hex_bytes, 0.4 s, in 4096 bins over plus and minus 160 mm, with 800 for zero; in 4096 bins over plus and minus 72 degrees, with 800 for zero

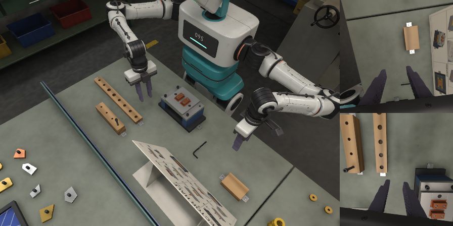R -107 834 682, 6 99 -8, 82 0 57, 35. L 279 793 422, 0 100 0, -74 0 -68, 53. Base. Camera 983, 1 82 58, 100 -1 0

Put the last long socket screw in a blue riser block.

8182A38458027AA888BAF800800800800800800963800800800
